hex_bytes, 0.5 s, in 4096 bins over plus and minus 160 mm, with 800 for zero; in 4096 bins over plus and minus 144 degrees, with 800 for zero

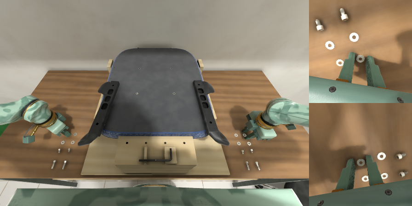R 433 574 232, 1 100 0, -1 0 -100, 23. L -421 575 239, 0 100 0, -86 0 51, 23. Base. Head 0 54. Camera 1387, 0 81 58, 100 0 0

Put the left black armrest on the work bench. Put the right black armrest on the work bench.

7627EF4C97FB800770C3D7B377E4BF8027FE7C7CB2800800800800800
